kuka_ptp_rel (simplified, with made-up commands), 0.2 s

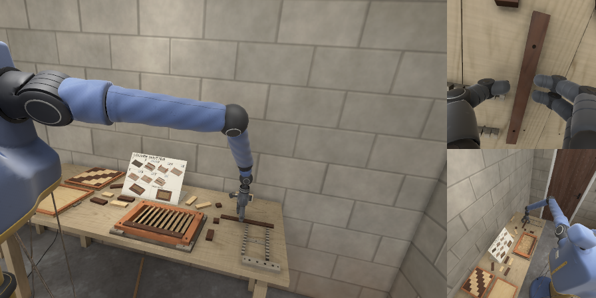R joints 30 89 -74 73 -44 12 90, 399 -983 38, 5 0 -100, 98 -21 5, 37, tips 0 -30 159, 15 29 160, -15 29 160. Torso joints 922. Base. Camera -637 -641 790, 94 -18 -29, -16 -98 9

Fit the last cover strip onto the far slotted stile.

PTP_REL {A1 0.09, A2 -1.20, A3 0.50, A4 -3.00, A5 -0.85, A6 0.66, A7 3.44}
